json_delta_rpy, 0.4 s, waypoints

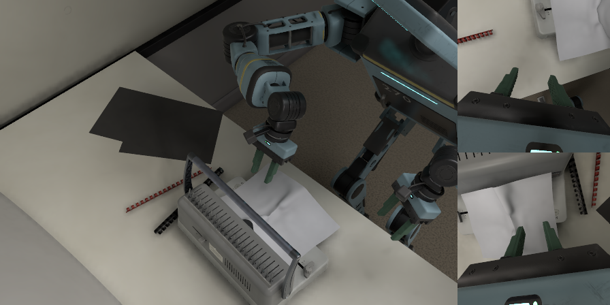R 570 -148 876, 33 -1 -94, -1 -100 0, 36. L 478 176 892, 37 -21 -90, -49 -87 0, 60. Camera 1242 394 1988, -46 -45 -77, -70 71 0

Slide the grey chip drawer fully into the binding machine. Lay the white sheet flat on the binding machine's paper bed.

{"right": {"position": {"x": 21.2, "y": 59.9, "z": -33.1}, "rotation": {"roll": -0.1, "pitch": 0.6, "yaw": -5.2}, "grip": 0.29}, "left": {"position": {"x": 0.7, "y": -0.3, "z": 0.3}, "rotation": {"roll": -0.1, "pitch": 0.0, "yaw": 0.0}}}
